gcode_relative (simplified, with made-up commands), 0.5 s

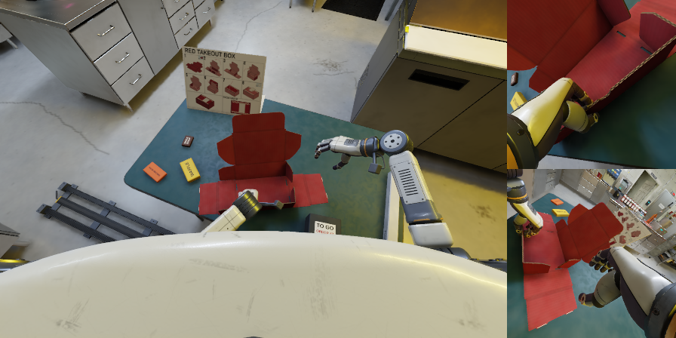R 478 -275 938, 0 21 -98, 57 81 17, 62, tips 15 8 124, 21 85 125, 4 85 125, -12 86 122, -28 88 109. L 347 2 770, -24 0 -97, -97 2 24, 0, tips 15 -34 122, 18 -47 123, 4 -46 123, -12 -47 122, -27 -49 109. Base. Head 0 62. Camera 112 0 1562, 47 0 -88, 0 -100 0

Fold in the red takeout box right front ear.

T1 G91 G1 X-56.8 Y-31.8 Z-72.3 A13.7 B-12.7 C6.9 S62.2
